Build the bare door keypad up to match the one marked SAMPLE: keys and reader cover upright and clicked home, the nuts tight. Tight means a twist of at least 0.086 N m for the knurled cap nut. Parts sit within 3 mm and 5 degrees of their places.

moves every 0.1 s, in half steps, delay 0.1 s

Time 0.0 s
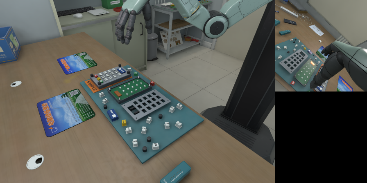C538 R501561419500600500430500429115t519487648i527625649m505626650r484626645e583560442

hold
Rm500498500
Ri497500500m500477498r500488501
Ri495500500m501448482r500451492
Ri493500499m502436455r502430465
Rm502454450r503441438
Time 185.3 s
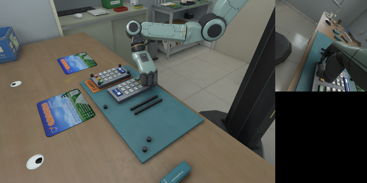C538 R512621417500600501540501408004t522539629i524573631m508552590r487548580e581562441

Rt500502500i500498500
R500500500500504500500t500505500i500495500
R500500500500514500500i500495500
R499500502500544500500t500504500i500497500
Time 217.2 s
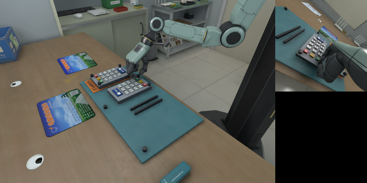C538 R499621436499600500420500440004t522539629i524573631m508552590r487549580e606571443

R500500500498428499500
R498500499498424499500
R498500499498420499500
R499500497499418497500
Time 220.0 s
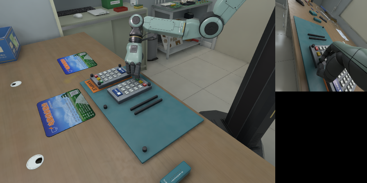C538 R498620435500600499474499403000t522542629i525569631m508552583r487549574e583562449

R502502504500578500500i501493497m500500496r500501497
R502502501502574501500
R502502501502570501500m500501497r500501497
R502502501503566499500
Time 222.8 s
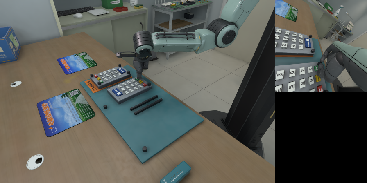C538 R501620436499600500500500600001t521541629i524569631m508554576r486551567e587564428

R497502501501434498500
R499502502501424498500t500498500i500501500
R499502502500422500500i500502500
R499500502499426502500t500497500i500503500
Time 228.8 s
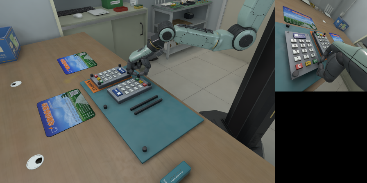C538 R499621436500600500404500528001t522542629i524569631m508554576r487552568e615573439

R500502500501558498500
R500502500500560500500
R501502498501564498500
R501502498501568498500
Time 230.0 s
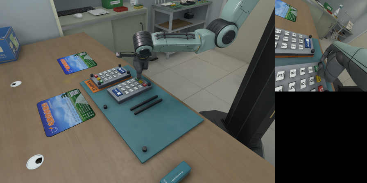C538 R500621436499600501503500600001t521541629i524569631m508554576r487552568e587564428

R500502500499494497500t503506497i501495498
R500502500499486497500t501502499i500498499
R497502501499460497500t500499500i500501500
R497502501499434497500
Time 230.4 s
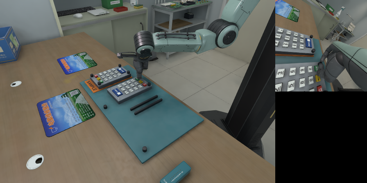C538 R500621436500600500495500600001t521541629i524569631m508554576r487552568e588565428

R501502503500424500500t500499500i500501500
R502502501500424500500t500498500i500502500
R502500501500426500500t500497500i500503500
R499502502499430502500t500498500m500499502r500499502
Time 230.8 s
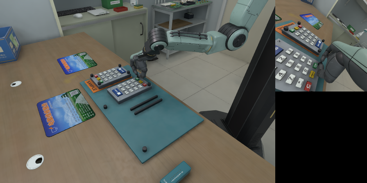C538 R500621436501600501442500581004t521540629i524571631m508554576r487552568e602570433

R499502502499434502500t501500500m500499506r500498506
R502500501500438500500m500500507r500499506
R502500501500442500500m500500507r500499507
R499502502499444502500m500500507r500499506
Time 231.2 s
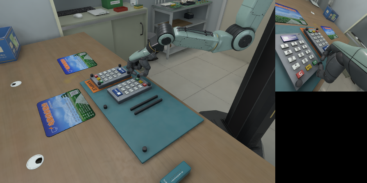C538 R500621436500600501410500544005t522539629i524573631m508554582r487551573e613573437

R497502501497446501500m500499506r500498505
R498500499498448499500
R500500500500448500500
R500500500499448502500m500500501
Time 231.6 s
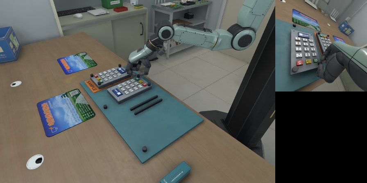C538 R499621436500600501400500505004t522539629i524573631m508553589r487548579e615573439

R498500499497448501500
R497500501498448499500
R497500501500446500500
R498500499500442500500
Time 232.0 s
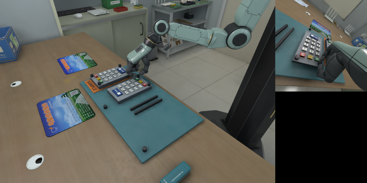C538 R499621436500600501406500465005t522539629i524573631m508553589r487548579e612573441

R500500500498438499500
R500500500497434501500
R498500499497430501500
R498500499498428499500
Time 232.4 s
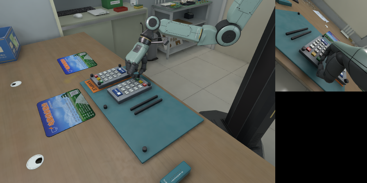C538 R499621436498600500434498425005t522539629i524573631m508553589r487548579e602570445

R498500499499424497500
R499500497499420497500
R501498498499420497500
R501498498501418498500
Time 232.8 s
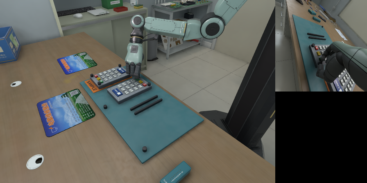C538 R498621436498600498488498401005t522539629i524573631m508553589r487548579e584563449

R501498498502420497500
R502498497502420497500
R502498497502420497500
R502500497502424497500
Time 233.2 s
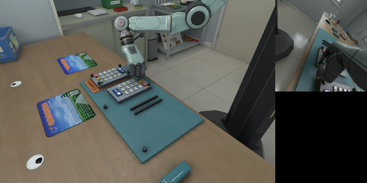C538 R499621435500600498547499412005t522539629i524573631m508553589r487548579e566551449

R501498498501436498500
R503498499503450499500
R503498499503472499500
hold
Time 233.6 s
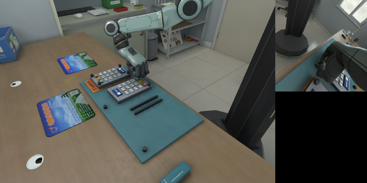C538 R499621435501600499580499441005t522539629i524573631m508553589r487548579e553540445

hold
hold
hold
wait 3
R502500501500504500500t500504500i500496500
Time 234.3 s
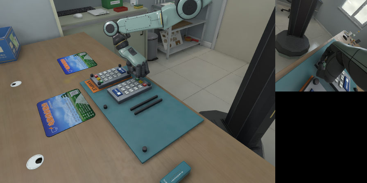C538 R499621435501600499581499442005t522539629i524573631m508553589r487548579e552539444

R502500501500512500500t500505500i500495500
R500502500500538500500i500495500
R498500499500564500500t501500499i500499499
R499502502500576500500t501502498i501497498m500500499r500500499
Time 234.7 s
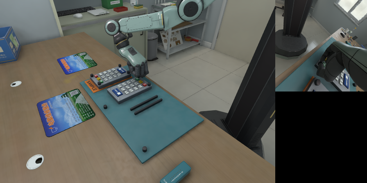C538 R499621435501600499572499431000t522542629i524570631m508553589r487548579e556543446

R499502502497578501500i501496498m500500496r500500497
R499502502497580501500r500500496
R499502502499582502500t501504498i501495498m500500496
R501502503499582502500t501505498m500500496r500500497
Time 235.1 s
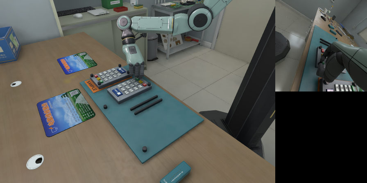C538 R499621435501600499521499402001t522541628i525569631m508553586r487548577e571555450

R501502503500582500500t501506498i501495498m500500496r500500497
R501502503500582500500t501507497i501494497m500500496r500500497
R501502503499580502500m500500496r500501497
R501502503502576501500
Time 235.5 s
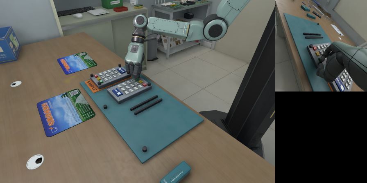C538 R499621436500600499460499408000t522541629i525569631m508553581r487549573e590566448

R502502501503570499500i500493497m500500497r500501497
R502502501502566501500
R502502501502564501500m500501498r500501497
R502502501502560501500
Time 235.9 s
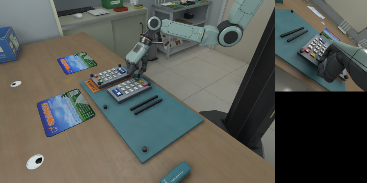C538 R499621436500600500418500443001t522541629i524569631m508553577r487550569e605571444

R502502501500558500500
R502502501500556500500r500501499
R502502501502552501500
R502502501502550501500
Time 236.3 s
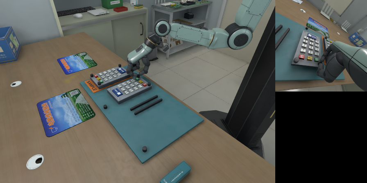C538 R499621436500600500401500484001t522541629i524569631m508554576r487551567e613573441

R502502501500550500500
R502502501500552500500
R503502499500552500500
R503502499500554500500
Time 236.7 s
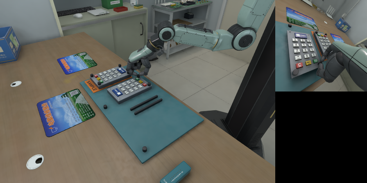C538 R499621436500600500403500524001t522541629i524569631m508554576r487551567e615573439

R503502499501556498500
R503502499501560498500
R503502499500564500500
R501502498500568500500
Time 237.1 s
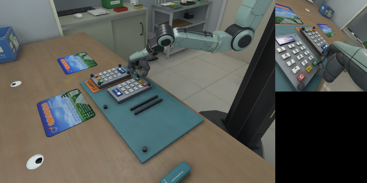C538 R500621436500600500422500563001t522541629i524569631m508554576r487551567e611572436

R501502498501570498500
R501502498501574498500
R501502498499574497500
R501502498498564499500
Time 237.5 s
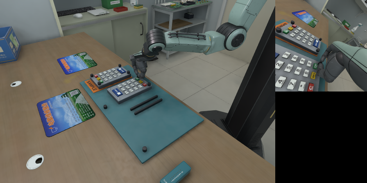C538 R500621436499600501466499594001t522541629i524569631m508554576r487551567e598569431

R501502498500550500500
R501502498499526497500
R500502500499508497500
R500502500
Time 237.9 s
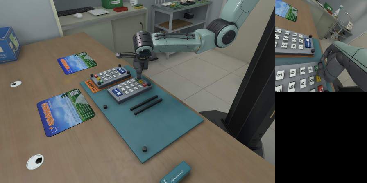C538 R500621436500600501503499600001t522541629i524569631m508554576r487551567e587564428

hold
Rt500506498i501495498
R500502500500494500500t500502499i500498499
R500502500500484500500t500499500i500501500
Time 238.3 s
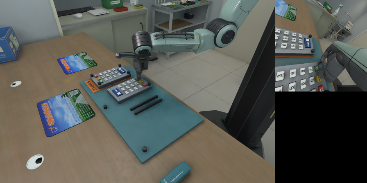C538 R500621436500600501503499600001t522541629i524569631m508554576r487551567e586564428

R500502500498458499500
R499502502498430499500t500498500
R499502502499420502500i500502500
R499500502501420503500t500497500i500503500
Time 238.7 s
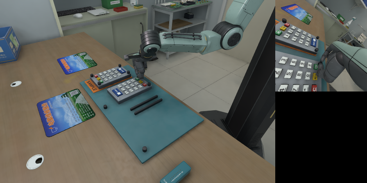C538 R500621436501600500466500594003t522540629i524570631m508554576r487551567e595568430

R497498501501424503500t500499500
R497498501499426502500m500499502r500499502
R499498502499432502500t500501500m500499506r500498506
R499498502499436502500m500500507r500497508
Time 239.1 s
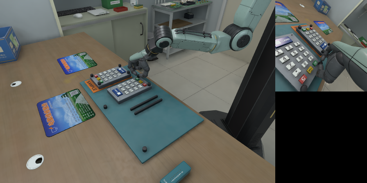C538 R500621436501600500421501561005t522538629i524573631m508553578r487551568e609572436

R497498501499438502500m500500507r500498508
R497498501498442503500m500500507r500499506
R497498501498446503500r500500504
R497498501499446502500m500500503
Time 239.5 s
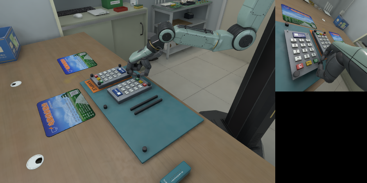C538 R500621436501600500402501520005t522539629i524573631m508553587r487548578e615573439

R497498501499446502500m500500502
R497498501499446502500r500500501
R497498501500444500500
R497498501500444500500
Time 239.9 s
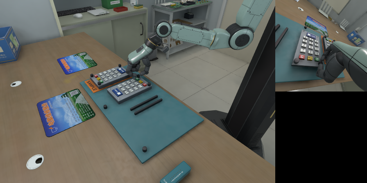C538 R499621436500600501402500478005t522539629i524573631m508553590r487548579e614573441

R499500502497440501500
R497500501497436501500
R498500499497434501500
R498498499497430501500
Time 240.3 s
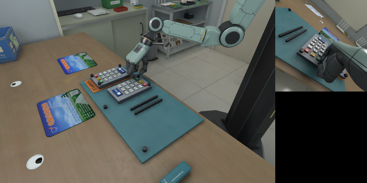C538 R499621436499600500423499436005t522539629i524573631m508553590r487548580e605571444

R498498499498424499500
R498500499500420500500
R498500499501418498500
R499498497499416497500
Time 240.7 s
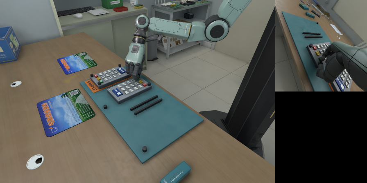C538 R499621436498600499472499404005t522539629i524573631m508553590r487548580e590566448

R499498497499416497500
R501498498501416498500
R501498498502416497500
R501498498502420497500
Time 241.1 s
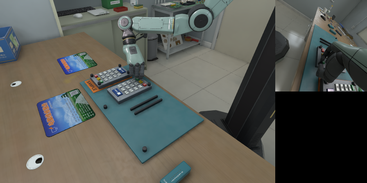C538 R499621435499600498536498407005t522539629i524573631m508553590r487548580e570554450

R501498498501432498500
R501498498501448498500
R501498498503472499500
hold
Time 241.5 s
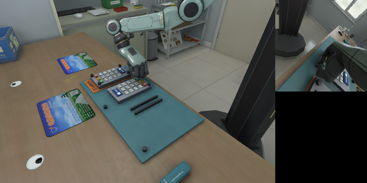C538 R499621435501600498574498433005t522539629i524573631m508553590r487548580e555542446

R502500501
R502500501501500498500
R500500500
hold
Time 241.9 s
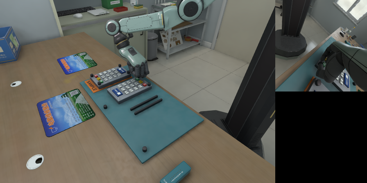C538 R499621435501600499575498434005t522539629i524573631m508553590r487548580e554542446

hold
R500498500500504500500t500502500i500498500
R500500500500512500500t500505500i500495500
R501500503500540500500i500495500
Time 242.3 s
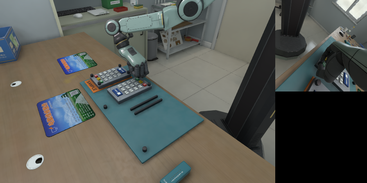C538 R499621435501600499573498432003t522540629i524572631m508553590r487548580e554541446

R501500503500568500500t500504500i501495500
R501502503499580502500t501500499i501498498m500500499
R499502502499582502500t501502498i501496497m500500497r500501498
R499504502499584502500m500499496r500500496
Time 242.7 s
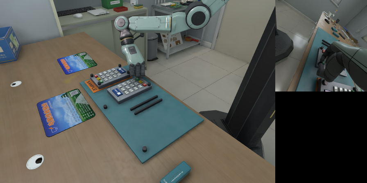C538 R499621435501600499531499405000t522542629i525570631m508553589r487548580e566552449

R499502502499586502500t501504498i500495498m500500496
R501502503499586502500t501505498m500500496r500500496
R501502503499586502500t501506498i501495498m500500496r500500497
R501502503500584500500t501507497i501494497m500500496r500500497
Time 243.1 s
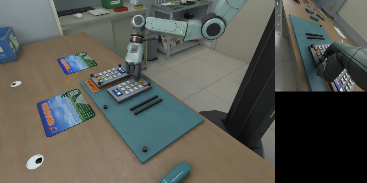C538 R499621435500600499467499406000t522541629i524569631m508553584r487549575e585564449

R501502503502578501500m500500496r500501497
R502502501502572501500
R502502501503570499500i501493497m500500496r500501497
R502502501501566498500
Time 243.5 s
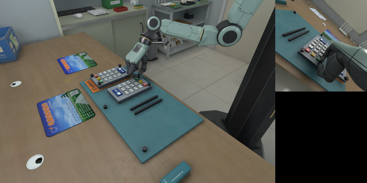C538 R499621436500600500420500440000t522542629i524569631m508553579r487550571e603570444

R502502501502562501500m500501497r500501497
R502502501502558501500
R502502501502556501500
R502502501502556501500r500501499
